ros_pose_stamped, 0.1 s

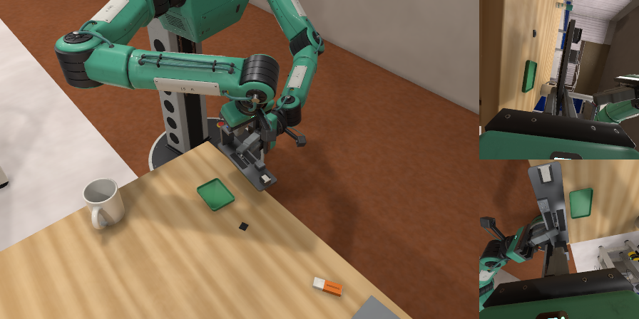R 536 -407 986, -37 15 -92, -28 -96 -4, 0. L 536 -391 899, -2 -100 -5, 0 -5 100, 11. Camera 969 -936 1573, -44 55 -71, 78 63 0
right_pose: {position: {x: 0.5363, y: -0.4072, z: 0.9857}, orientation: {x: -0.969, y: 0.135, z: 0.200, w: 0.051}}
right_gripper: {position: 0.0000}
left_pose: {position: {x: 0.5362, y: -0.3912, z: 0.8986}, orientation: {x: 0.725, y: -0.007, z: -0.009, w: 0.689}}
left_gripper: {position: 0.0108}

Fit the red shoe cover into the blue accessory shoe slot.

right_pose: {position: {x: 0.5452, y: -0.4097, z: 0.9873}, orientation: {x: -0.969, y: 0.134, z: 0.200, w: 0.051}}
right_gripper: {position: 0.0002}
left_pose: {position: {x: 0.5358, y: -0.3910, z: 0.9011}, orientation: {x: 0.721, y: -0.009, z: -0.007, w: 0.693}}
left_gripper: {position: 0.0003}
